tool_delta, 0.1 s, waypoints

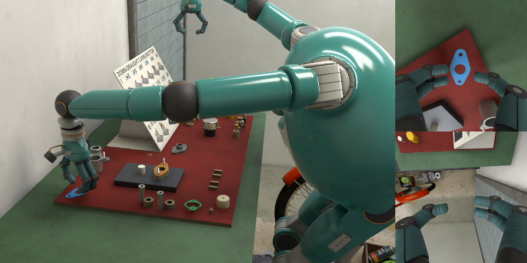R -23 312 1790, -1 100 0, -98 -1 17, 42, tips 0 -30 129, 12 29 130, -12 29 130. L -307 584 989, 0 100 0, -73 0 68, 42, tips 0 30 129, 12 -29 130, -12 -29 131. Base. Camera 610, 1 39 92, 100 -2 0

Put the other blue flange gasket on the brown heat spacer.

R501500500501501501499t500500500i500500500m500500500 L500500512500500501499t500500500i500500500m500501500 B501500500
